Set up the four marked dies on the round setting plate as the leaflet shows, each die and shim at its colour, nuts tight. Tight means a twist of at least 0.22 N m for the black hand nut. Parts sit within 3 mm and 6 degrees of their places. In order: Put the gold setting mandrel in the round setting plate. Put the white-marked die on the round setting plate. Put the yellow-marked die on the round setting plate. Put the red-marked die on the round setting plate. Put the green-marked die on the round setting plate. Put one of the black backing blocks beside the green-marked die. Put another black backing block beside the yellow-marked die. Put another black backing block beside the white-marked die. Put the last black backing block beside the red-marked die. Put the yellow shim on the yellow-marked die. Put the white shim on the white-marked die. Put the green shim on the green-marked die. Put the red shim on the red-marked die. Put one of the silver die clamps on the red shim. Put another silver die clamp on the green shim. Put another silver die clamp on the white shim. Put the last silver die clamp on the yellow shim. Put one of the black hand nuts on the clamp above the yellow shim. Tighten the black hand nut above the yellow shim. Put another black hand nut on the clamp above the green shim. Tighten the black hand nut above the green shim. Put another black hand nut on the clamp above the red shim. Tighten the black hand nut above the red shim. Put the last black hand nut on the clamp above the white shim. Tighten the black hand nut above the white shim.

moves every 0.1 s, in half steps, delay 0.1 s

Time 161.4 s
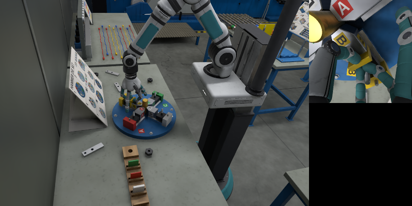C538 R484688493506600497414507550009t500487633i589471645m506510633r493510632l411471645e542545502

Rm501501500
Rr499501500
Rt500499499i503499499m501502499r500502499l497499499
Rt500495499i513496493m503504500r497505500l487496492
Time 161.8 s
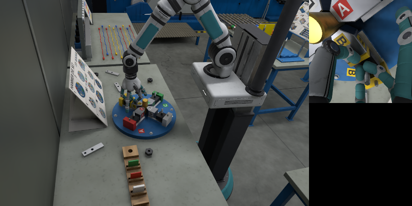C538 R484688493507600496414508550011t500486633i590471645m507511632r492511632l410470645e542545502

Ri514495491m504505500r496506500l483495489
Ri512496492r496506501l485495489
Ri510496492m502502500r498503501l488496491
Ri509497492r500500501
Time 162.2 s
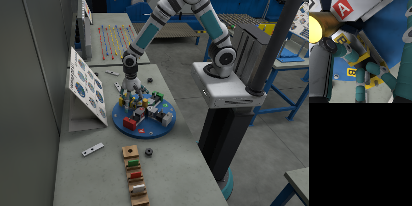C538 R484688493507600496414508550023t500481633i605466636m511516632r488517632l392465633e542545502

Ri507498494l496499496
Rl498500498
hold
Ri501499499
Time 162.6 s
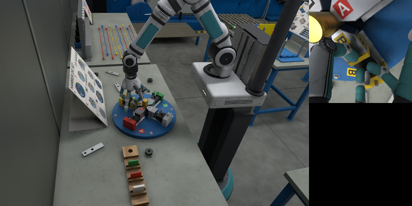C538 R484688493507600496414508550023t500481632i613464629m511516632r488516633l388464629e542545502

R502496501t500498500m501501500r499501499
R502480501
R503458495500496500500t500499500
R505442471499482502500
R509440441496468503500
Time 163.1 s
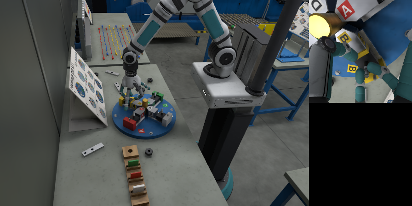C538 R484680490506600496411507545026t500480633i613463629m512517632r487517632l388464629e547541502

R512460411496452503500r501500500
R514486390496442503500
R515502381496436503500
R516504382494436503500
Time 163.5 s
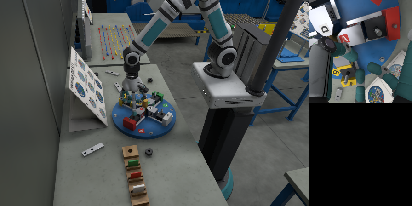C538 R487676467506600497400506506025t500480633i613463629m512517632r488517632l387464629e551540493

R516504382494436503500
R516504382494436503500
R515504381493436505500
R515504381493436505500
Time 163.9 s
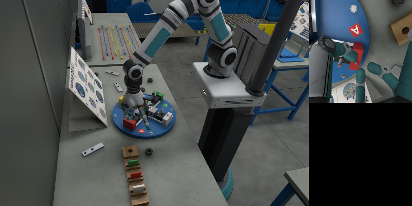C538 R490677441505600496409503458025t500480633i613463629m512517632r488517632l387464629e550543482

R516504382495436504500
R516504383495436504500
R516504383495436504500
R516502382494436506500
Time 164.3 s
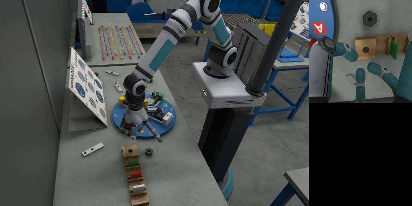C538 R494678414504600496440499420025t500480633i613463629m512517632r488517632l387464629e550550469

R515502381494436506500
R516504383495436504500
R516504383495436504500
R516504383494438506500
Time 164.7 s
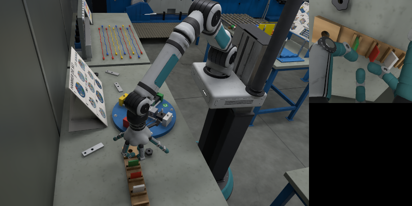C538 R497679388503600495485495401025t500480633i613463629m512517632r488517632l387464629e550559456

R514506390496442507500
R513510405497448505500
R509520437496466503500
R505528471497484501500
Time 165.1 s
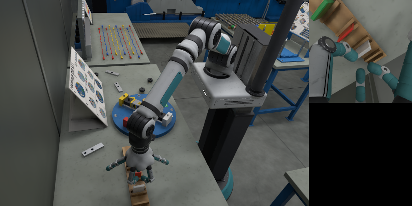C538 R500683367502600494522494403025t500480633i613463629m512517632r488517632l387464629e551571445

R503520495
hold
R503498504499500502500
hold
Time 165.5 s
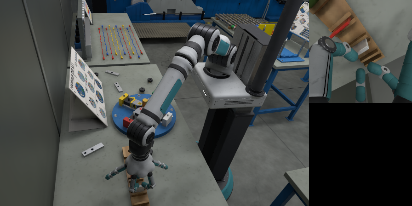C538 R500685366502600494524493403025t500480633i613463629m512517632r488517632l387464629e550573444

hold
R500512500
R498524499498500499500
R499530502
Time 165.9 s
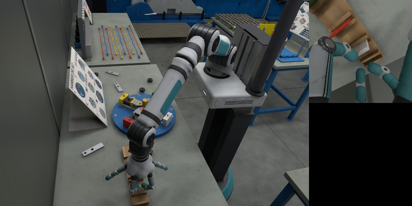C538 R500688366502600493525493403025t500480633i613463629m512517632r488517632l387464629e550575443

R501528503
R501524503
R502518501
R501510503
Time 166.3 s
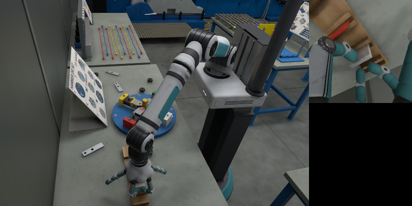C538 R500694366502600493524493403025t500480633i613463629m512517632r488517632l387464629e549578442

hold
hold
hold
Rt500503500m498497500r502498500
R502498501t500505500m497496500r503496500
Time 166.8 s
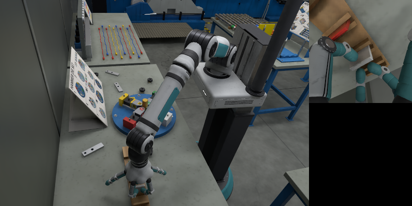C538 R500695366502600493524493403024t500480633i613463629m512516632r488516632l387464629e548579442

Rt500505500m497496500
Rt500505500m497496500r503496500
Rt500505500m497496500r503496500
Rt500505500m497496500r503496500
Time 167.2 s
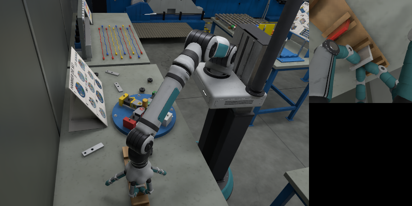C538 R500695366502600493525493403012t500487633i613463629m508511633r492512632l387464629e548579442

Rt500505500m497496500r503496500
Rt500503498m498497498r501498498
Rt500509492i495502504m495492492r505493493l504501504
Rt500515486i494502505m492488487r508488488l506502505
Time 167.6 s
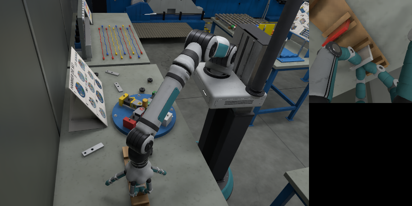C538 R500695366502600493525493403008t500489633i612463630m507510633r493510633l388464630e548579442

R503486504t500516485i494502505m491487486r509487487
R503464504t500517485i494502505m491486486r509486487l506502505
R503438511500498500500i494502505l506502505
R507418529500494500500i494502504m491485486l506502504
